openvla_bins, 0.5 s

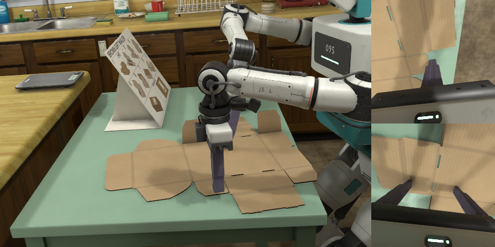R 109 33 1317, -19 92 34, 13 37 -92, 127. L 76 144 1010, 7 92 38, 12 37 -92, 0. Base. Camera 557, -8 -92 -38

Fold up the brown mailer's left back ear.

128 125 127 128 128 128 254 128 143 139 128 127 126 1 128 128 128
